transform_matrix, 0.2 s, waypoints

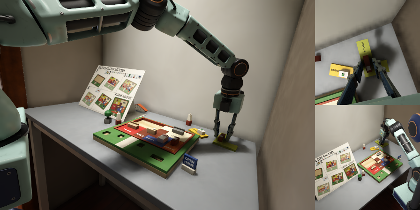R 719 -128 39, 22 4 -97, 18 -98 0, 34. Base. Camera 109 -352 283, 66 71 -24, 74 -66 10
matrix: 0.958 0.181 0.220 0.719 0.176 -0.983 0.044 -0.128 0.225 -0.003 -0.974 0.039; gripper: 0.034
base: 0.000 0.000 0.000

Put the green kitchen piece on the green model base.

matrix: 0.958 0.181 0.221 0.719 0.176 -0.983 0.043 -0.128 0.225 -0.003 -0.974 0.039; gripper: 0.000
